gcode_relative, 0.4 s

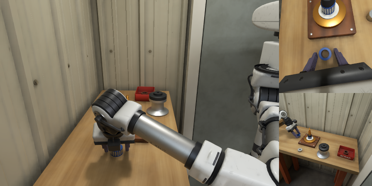R 739 41 874, 2 -50 -86, -100 -3 -1, 54. Camera 679 551 1249, -3 -93 -35, -100 3 -1

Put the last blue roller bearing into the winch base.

G91 G1 X0.2 Y0.3 Z-0.5 A0.0 B0.0 C0.0 S14.0
